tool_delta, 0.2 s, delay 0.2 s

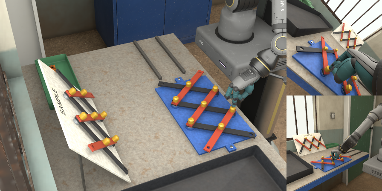R 283 779 849, -17 98 -9, -91 -19 -37, 0, tips 18 37 67, 15 39 104, 5 37 62. Base. Camera 830, 1 66 75, 100 -2 0

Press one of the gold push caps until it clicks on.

R501502497502498499500i499503501m500500500 B500500500
